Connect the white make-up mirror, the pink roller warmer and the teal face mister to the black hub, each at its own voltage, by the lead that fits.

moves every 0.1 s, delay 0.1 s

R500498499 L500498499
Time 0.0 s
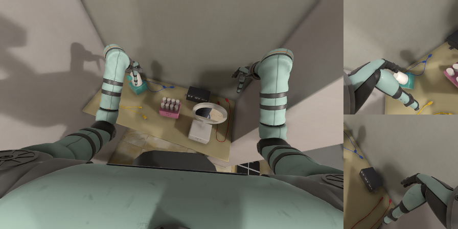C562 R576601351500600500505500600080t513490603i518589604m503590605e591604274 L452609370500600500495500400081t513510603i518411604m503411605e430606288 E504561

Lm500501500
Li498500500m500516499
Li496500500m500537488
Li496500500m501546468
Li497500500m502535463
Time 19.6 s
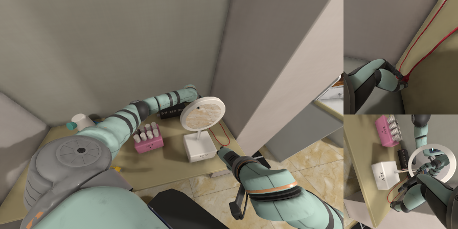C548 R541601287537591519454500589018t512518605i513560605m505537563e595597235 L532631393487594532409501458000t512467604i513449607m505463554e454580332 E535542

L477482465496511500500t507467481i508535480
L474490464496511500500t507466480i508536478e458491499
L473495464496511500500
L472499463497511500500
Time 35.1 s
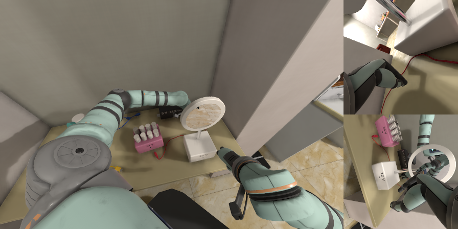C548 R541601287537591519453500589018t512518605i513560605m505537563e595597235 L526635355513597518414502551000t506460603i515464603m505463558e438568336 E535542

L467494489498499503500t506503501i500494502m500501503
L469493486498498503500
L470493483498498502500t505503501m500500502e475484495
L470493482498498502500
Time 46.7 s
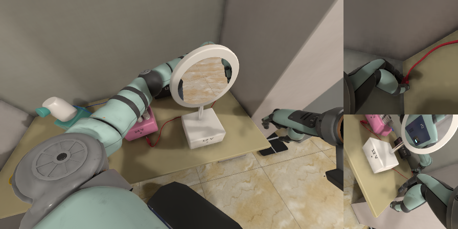C554 R557577286518598510453500588018t512518605i513560605m505537563e619547217 L533607400473594522437500422006t513474604i513448606m505463557e469560329 E535542

hold
L499498497t503478491i504523490m500500498
L498495495499501500500t503471487i505529485
L497487490499503500500t504471486i506529485m500499498
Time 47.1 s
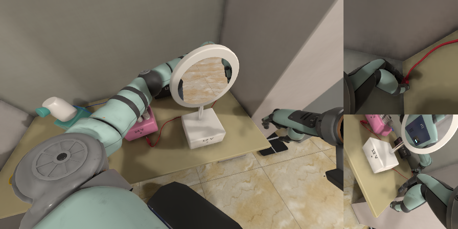C554 R557577286518598510453500588018t512518605i513560605m505537563e619547217 L533607400473594522437500422005t513473604i513449606m505463554e469560329 E535542

L496480483500505500500t504471486
L491480473500509500500t504472487
L486483463499514500500t503474488i506528486e459496507
L483486459499516500500t502475489i505526487e457494505
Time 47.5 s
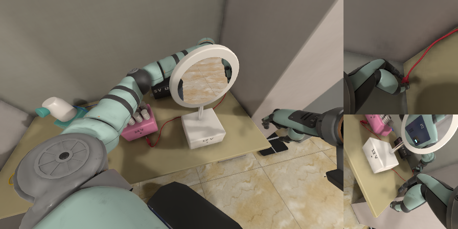C554 R557577285518598510453500588018t512518605i513560605m505537563e618546217 L529599388477594525426500432005t514473604i513449606m505462553e454558332 E535542

L482488458499517500500t502477490i505525488
L481492458499518500500t502478491i505524489
L479497459499518500500i504523490
L478499459499518500500t501479492
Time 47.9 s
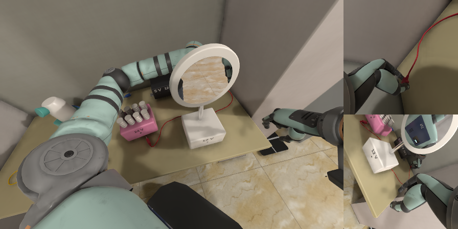C554 R557576285518598510453500588018t512518605i513560605m505537563e619546217 L521595370485594531411501454005t514473604i513449606m505462553e435555331 E535542

L477500460498518501500i504522491
L473506465499516501500
L471512471499513500500
L473516478499510500500t502480492i503521491
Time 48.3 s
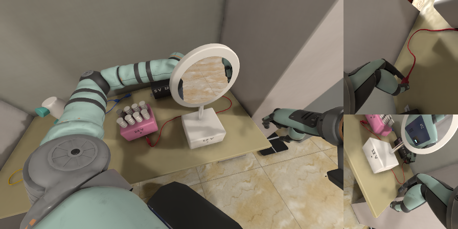C554 R557577285518598510453500588018t512518605i513560605m505537563e619546217 L510598355492594534403500476005t513473604i513449606m505462553e418553326 E535542

L477518484499507500500t503480493
L486515490
L494512496t505480492
L498508499
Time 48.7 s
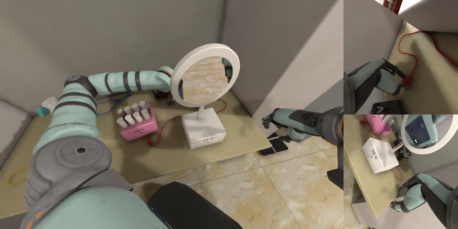C554 R557577285518598510453500588018t512518605i513560605m505537563e619546217 L504606351494594533402500482005t511473604i518449606m505462553e412553323 E535542

L499503499
Lt506478491i499522490
Lt507478491i500523489
L499502500
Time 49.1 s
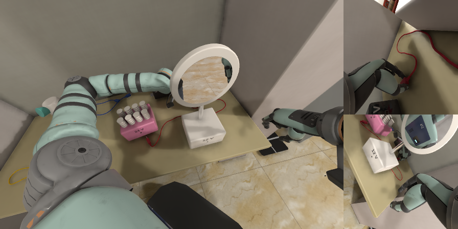C554 R557577286518598510453500588018t512518605i513560605m505537563e619546218 L504606351494594533402500483005t512473604i514449606m505462553e411554323 E535542

Li503522490
Li504521491
hold
Lt503483494i503517494
Lt501494498i501506498
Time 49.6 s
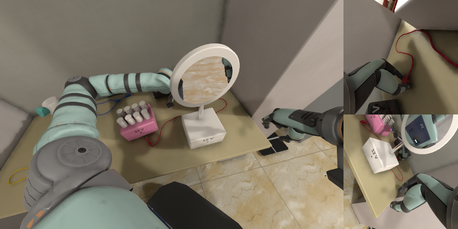C554 R557577286518598510453500588018t512518605i513560605m505537563e619546217 L504606351494594533402500482005t514473604i513449605m505462553e411554323 E535542

Lt500501500i500499500
Lt500501500i500499500
Lt500502500i500498500
Lt500502500i500498500
Lt500506500i500494500m500500501
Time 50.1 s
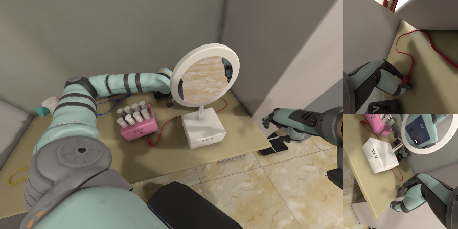C554 R557577286518598510453500588018t512518605i513560605m505537563e619546217 L504606351494594533402500482009t514476604i513447605m505462553e411554323 E535542

Lt500508500i500492500m500500503
Li500491500m500501504
Lt500506501i500492500m500501506
Lm500501506
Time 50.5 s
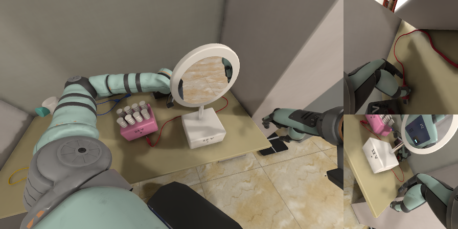C554 R557577286518598510453500588018t512518605i513560605m505537563e619546217 L504607351494594533402500482018t513482604i513439605m505463557e411554323 E535542

Lt500501500i500498500m500500505
Lt500493499i500507499m500500502
Lt501483496i502517496m500500498
L500499500499500500500t503472491i504527491
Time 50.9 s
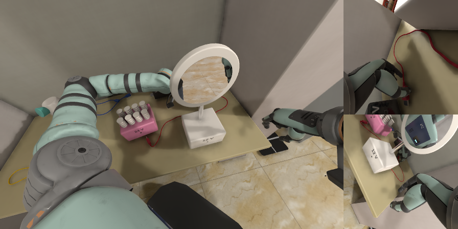C554 R557577286518598510453500588018t512518605i513560605m505537563e619546217 L504607351494594533402500482011t512477603i513444604m505464561e411554323 E535542

L500498502495498499500t503474490i503524491m500500497
L499498504492496498500t499514503i497487504m500500502
L498499505490495498500t498518504i494482505m500500503
L498500505490495498500t496520504i489480504
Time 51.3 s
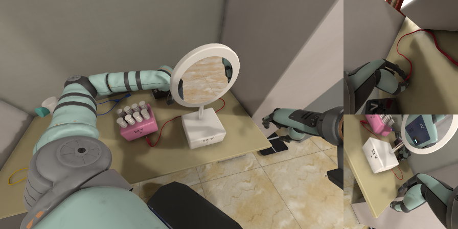C554 R557576286518598510453500588018t512518605i513560605m505537563e619546217 L503607352495597522403500478008t514476604i516448604m505464561e412553323 E535542

L499503503494496499500t499507501i492484501
L499504501t499500500i494488500
L499504500t500498499
Lt500497500i497495500
